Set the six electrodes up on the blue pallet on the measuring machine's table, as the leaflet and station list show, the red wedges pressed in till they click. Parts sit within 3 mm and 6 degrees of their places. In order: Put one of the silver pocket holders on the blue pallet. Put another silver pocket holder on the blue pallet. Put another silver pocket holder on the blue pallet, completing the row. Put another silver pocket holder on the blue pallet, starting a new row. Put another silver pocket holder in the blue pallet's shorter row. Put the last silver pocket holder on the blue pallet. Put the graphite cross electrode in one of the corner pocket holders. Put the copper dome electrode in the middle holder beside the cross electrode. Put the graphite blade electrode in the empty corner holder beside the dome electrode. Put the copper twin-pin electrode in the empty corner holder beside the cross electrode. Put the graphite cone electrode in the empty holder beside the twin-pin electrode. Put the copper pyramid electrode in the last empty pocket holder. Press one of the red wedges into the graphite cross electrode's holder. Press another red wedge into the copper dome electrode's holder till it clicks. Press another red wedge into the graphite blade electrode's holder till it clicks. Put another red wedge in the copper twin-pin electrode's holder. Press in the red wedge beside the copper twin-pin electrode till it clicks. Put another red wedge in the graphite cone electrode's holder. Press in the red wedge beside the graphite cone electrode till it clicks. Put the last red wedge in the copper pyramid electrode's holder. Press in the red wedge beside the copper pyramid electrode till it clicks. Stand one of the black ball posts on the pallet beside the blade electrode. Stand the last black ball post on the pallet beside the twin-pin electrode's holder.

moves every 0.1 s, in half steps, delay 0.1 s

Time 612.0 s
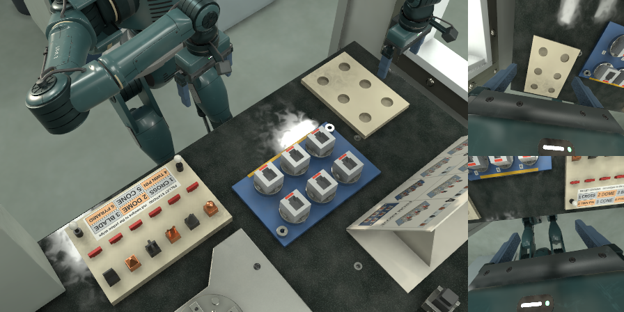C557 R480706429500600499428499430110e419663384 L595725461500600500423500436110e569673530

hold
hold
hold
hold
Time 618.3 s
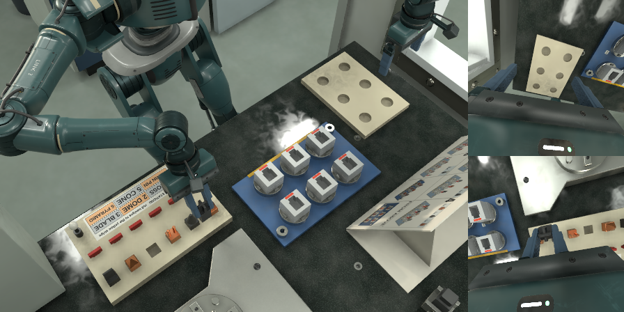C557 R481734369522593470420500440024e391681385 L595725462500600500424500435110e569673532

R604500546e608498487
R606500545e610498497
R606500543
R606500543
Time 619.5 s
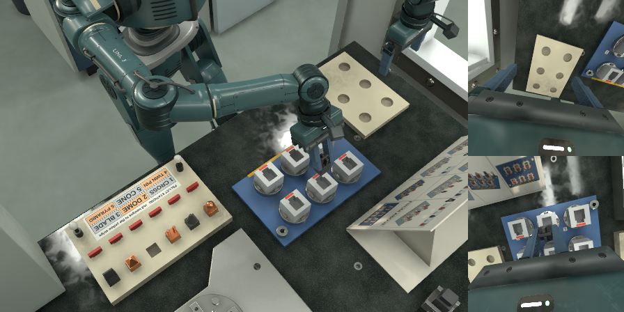C557 R548734397522593471420500439024e459681398 L595725462500600500424500435110e569673532

R577510531
R553516522
R526516509
R508512500
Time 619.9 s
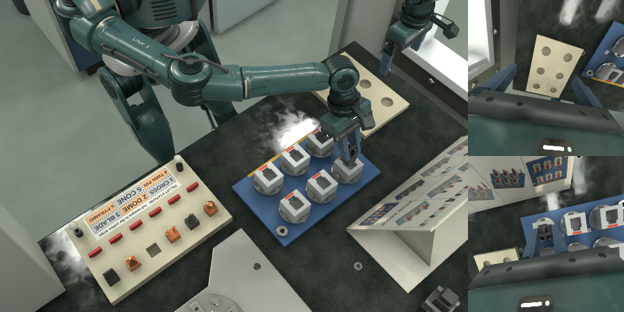C557 R562736404523593471421500439024e474683414 L595725462500600500424500435110e569673532

R502510496
R500508498
hold
R500502500
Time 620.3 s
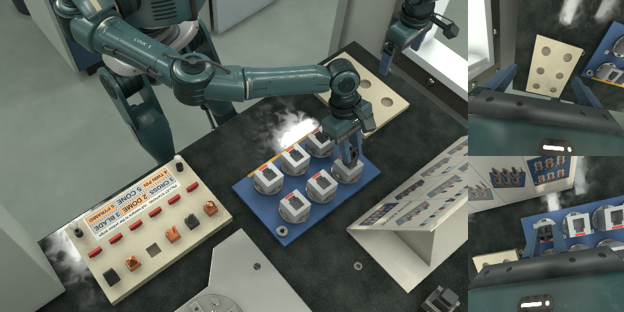C557 R563738404523593470421500439024e475685415 L595725462500600500424500436110e569673532

hold
R500500500
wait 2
R504504506
R510512510
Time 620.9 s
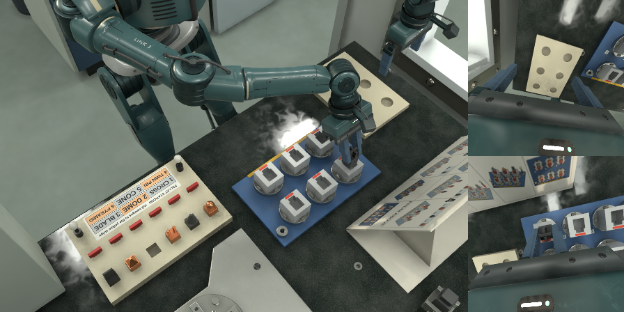C557 R563738404523593470421500439024e475685415 L595725462500600500424500435110e569673532

R508526510
R504538504
R500540500
R500532500
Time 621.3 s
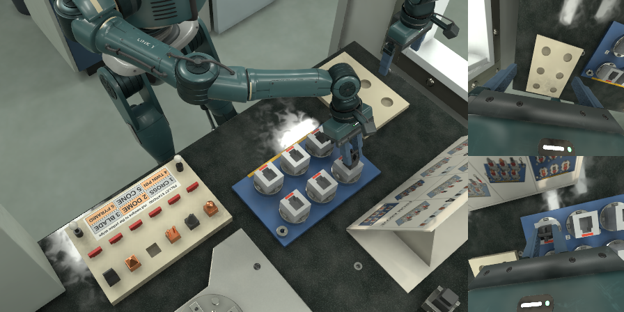C557 R564745405523593470420500439024e477687418 L595725462500600500424500435110e569673532

R500518500
hold
hold
R500500500500500500516
hold
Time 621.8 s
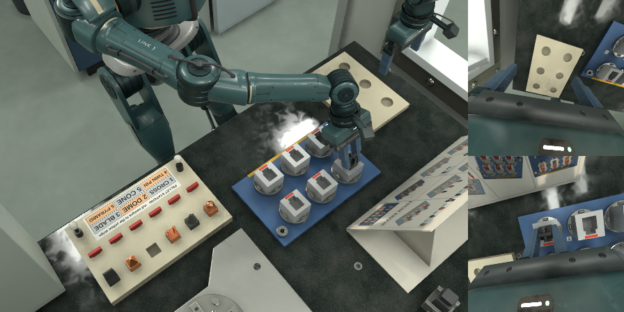C557 R564748405523593471421501439024e477690419 L595725462500600500424500435110e569673532

hold
hold
R500498500
R500486500
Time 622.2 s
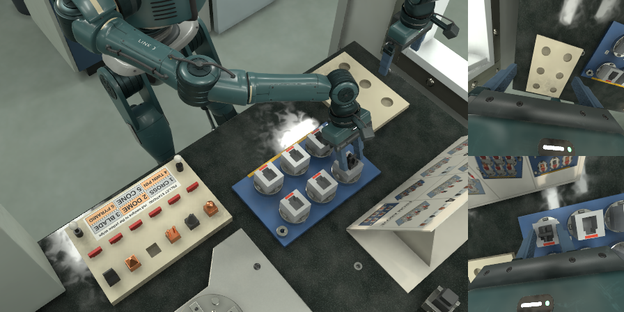C557 R564748405523593471421501439040e477690419 L595725462500600500424500435110e569673532

R500470500
R500452500
R498442500
R486444495
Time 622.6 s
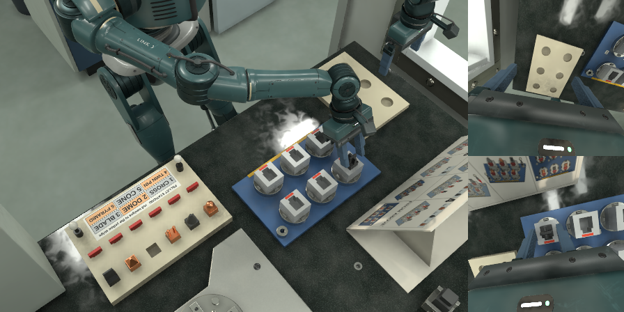C557 R564742405523593470421501439040e476687418 L595725462500600500424500435110e569673532

R465456487
R435474479502500502500
R413488472
R401498470504502504500
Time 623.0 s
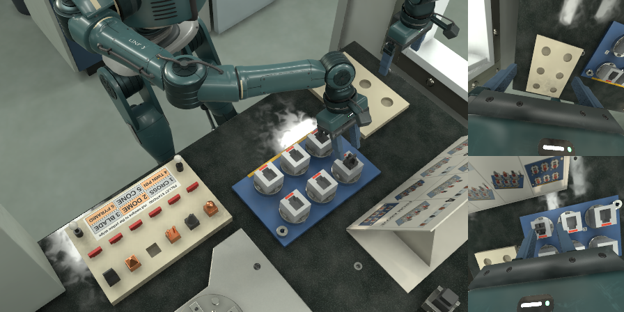C557 R557733403523593471421500439040e470681408 L595725462500600500424500436110e569673532

R399502470
R401504470
R399506468502500504500
R399506468504500504500
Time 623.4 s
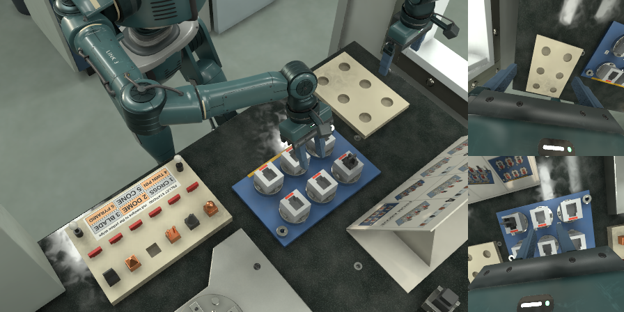C557 R536733397522593472420500440040e451680393 L595725462500600500424500435110e569673532

R399506468
R399506470504500502500
R397508468504500504500
R399506468
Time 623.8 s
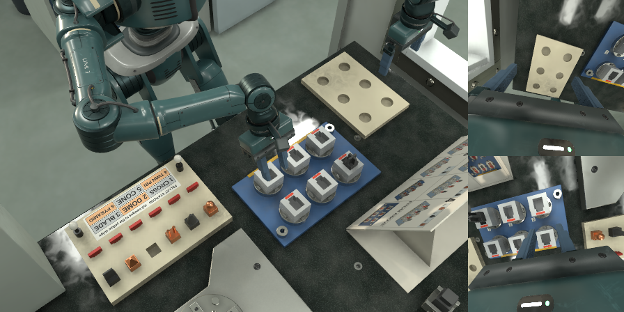C557 R515734390521594474420500439040e431680384 L595725462500600500424500435110e569673532

R401506468502500504500
R403510470504502504500
R405518472
R425528477502500502500
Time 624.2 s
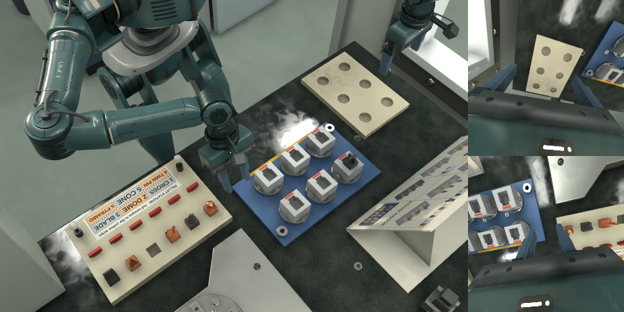C557 R494735383519595476420500440040e409681382 L595725462500600500424500435110e569673532

R449536484
R476532493
R492520498
R500512500
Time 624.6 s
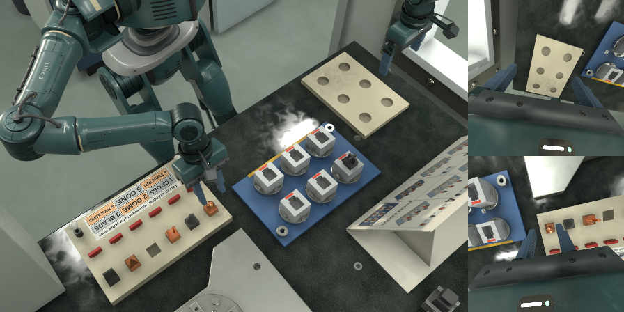C557 R482741380518596477420500440040e398683383 L595725462500600500424500435110e569673532

R500508500
hold
R500502500
hold
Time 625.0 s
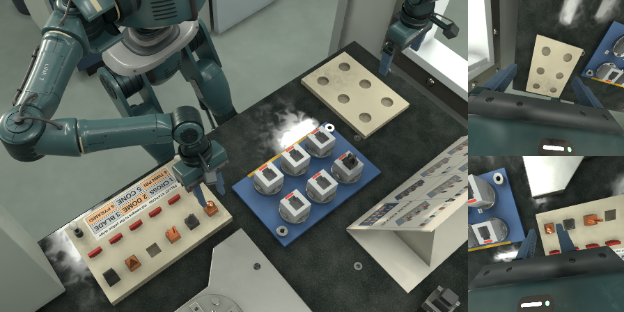C557 R482743380518596477420500440040e398684383 L595725462500600500424500435110e569673532

hold
hold
R496518500
R492536502
R492554502
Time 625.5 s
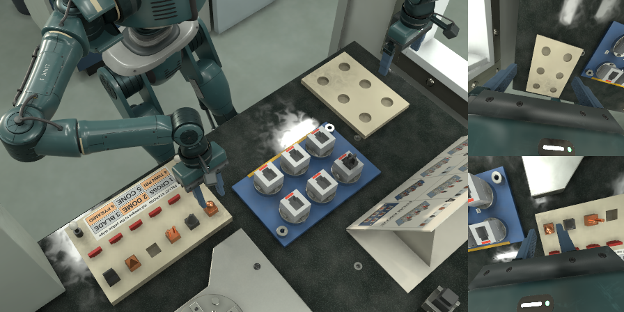C557 R482746380518596477420500440040e397684383 L595725462500600500424500435110e569673532

R496558502
R498552502
R500538500
R500518500
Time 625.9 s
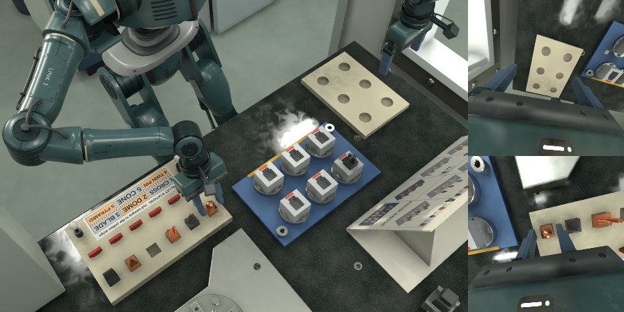C557 R481757380518596477420500440040e398689384 L595725462500600500424500435110e569673532

R500506500
hold
R500500500500500502460
hold
R500500500500500500500
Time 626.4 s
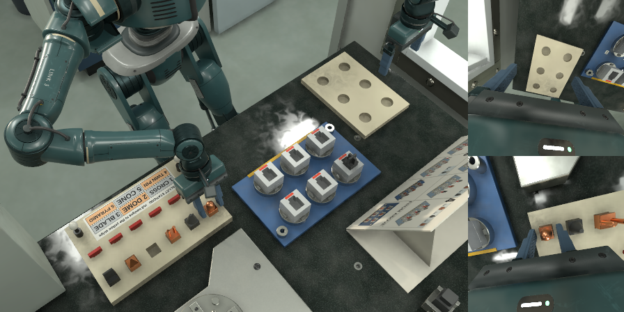C557 R481758380518596477420500440036e398690384 L595725462500600500424500435110e569673532

hold
hold
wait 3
R500482500
R502460500
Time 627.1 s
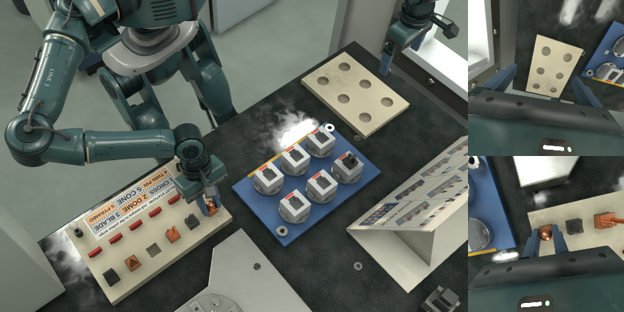C557 R481758380518596477420500440025e398690384 L595725462500600500424500435110e569673532

R506426500
R510406502
R530404505
R554424510e554468492
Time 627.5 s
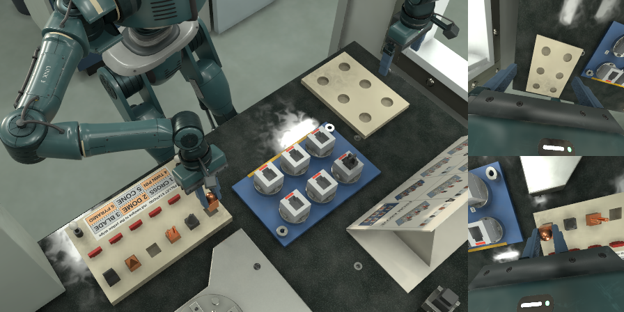C557 R482745380518596477420500440025e398685383 L595725462500600500424500435110e569673532

R583450512e584476492
R599476516e600486498 Le500498498
R605492519
R607496519
